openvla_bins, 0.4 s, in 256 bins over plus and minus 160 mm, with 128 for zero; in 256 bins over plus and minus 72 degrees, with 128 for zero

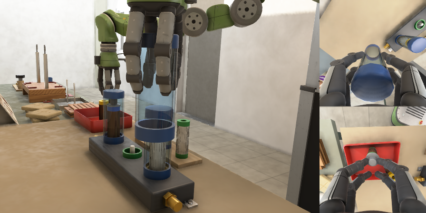R -193 -56 1076, -3 98 21, 53 19 -83, 15, tips 18 -15 147, 18 15 147, -18 12 146, -18 -11 146. L -5 -33 388, -3 98 20, 21 -19 96, 36, tips 18 26 145, 18 -26 145, -18 -26 145, -18 26 145. Base. Camera 300, 3 -98 -21

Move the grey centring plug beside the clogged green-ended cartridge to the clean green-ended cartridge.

128 115 125 128 128 128 1 128 134 126 128 119 124 128 119 124 128 137 124 128 128 128 128 128 128 42 128 128 128 128 128 127 128 128 127 128 128 127 128 128 128
